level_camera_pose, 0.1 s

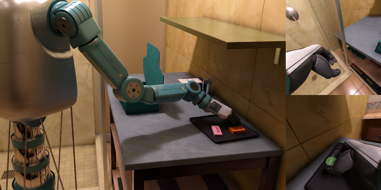R 383 508 1098, 66 67 34, 46 0 -89, 21, tips 16 21 124, 16 70 125, 6 43 71. L -359 404 1374, 36 93 -4, 2 -5 -100, 26, tips 15 -26 124, 21 -67 125, 4 -67 125. Base. Camera 526, 0 34 94, 100 -1 0
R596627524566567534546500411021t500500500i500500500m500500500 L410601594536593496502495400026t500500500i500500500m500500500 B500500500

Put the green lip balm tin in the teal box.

R596623524566567534546500411006t500503500i500497500m500500497
